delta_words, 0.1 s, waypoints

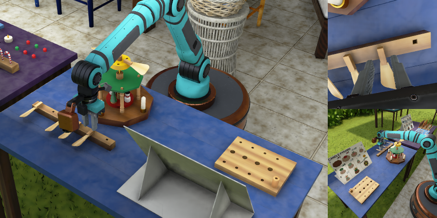R -220 1159 1351, 0 100 0, 82 0 -57, 30. Camera 1230, 3 62 78, 100 -5 0

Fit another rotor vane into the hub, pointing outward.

R right 1 down 22 away 1 tipaway 0
